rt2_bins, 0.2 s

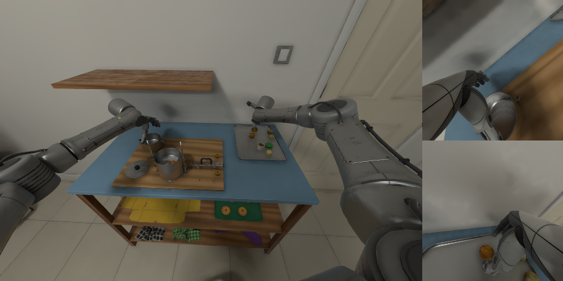R 854 -506 53, 21 14 -97, 57 -82 0, 38, tips 12 13 134, 16 88 135, 6 47 80, -11 43 71. L 841 149 88, 0 0 -100, -92 39 0, 104, tips 7 31 120, 25 -133 121, 7 -134 121, -11 -134 117. Base. Head -14 38. Camera 141 -22 551, 76 -19 -62, -24 -97 0

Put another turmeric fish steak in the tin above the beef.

0 127 129 128 128 128 128 161 128 128 128 128 128 128 128 128 128 128 128 128 128 129 128 128 128 128 0 128 128 128 128 128 128 128 128 128 128 128 128 128 128 128 128 128
